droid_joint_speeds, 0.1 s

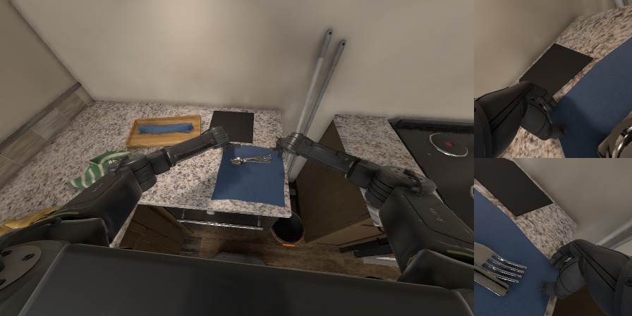R joints 59 31 -86 74 33 -48 61, 619 -149 926, 1 0 -100, 100 5 1, 33, tips 12 18 104, 18 63 105, 3 65 105, -10 62 103, -23 64 92. L joints 52 23 -73 71 25 -56 58, 622 109 926, 1 1 -100, -100 0 -1, 34, tips 13 -16 104, 18 -62 105, 4 -64 105, -10 -61 102, -23 -63 92. Torso joints 882. Base. Head 6 54. Camera 124 7 1543, 58 6 -81, 10 -100 0

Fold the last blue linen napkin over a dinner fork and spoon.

[0.00, 0.02, 0.00, 0.04, -0.02, -0.02, 0.02, 0.93, 0.001, 0.022, -0.004, 0.000, -0.027, -0.010, 0.000, -0.015, -0.001, 0.000, -0.019, 0.000, 0.000, -0.009, 0.000, -0.01, 0.02, 0.00, 0.04, -0.02, -0.02, 0.02, 0.86, 0.000, 0.000, 0.000, 0.000, 0.009, -0.012, 0.000, 0.000, 0.000, 0.000, 0.024, 0.000, -0.001, 0.011, 0.000, 0.001, 0.000, 0.000, 0.00, 0.00, 0.00]
